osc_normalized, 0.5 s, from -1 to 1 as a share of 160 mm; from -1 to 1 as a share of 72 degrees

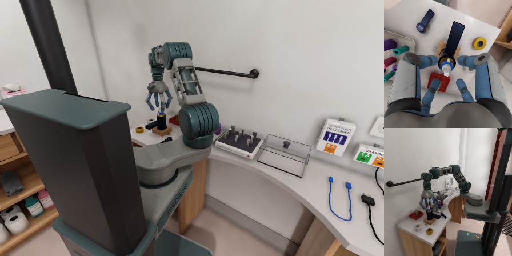R 489 265 969, 1 1 -100, 61 79 1, 67, tips 0 -43 157, 42 0 158, 0 43 158, -43 0 158. Base. Camera -326 -308 1351, 81 36 -47, 41 -91 1

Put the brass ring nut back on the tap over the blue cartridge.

[-0.173, 0.384, 0.043, 0.110, -0.154, 0.552, 0.17, 0.000, 0.000, 0.000, 0.000, 0.000, 0.000, 0.000, 0.000, 0.000, 0.000, 0.000, 0.000, 0.000, 0.000, 0.000]
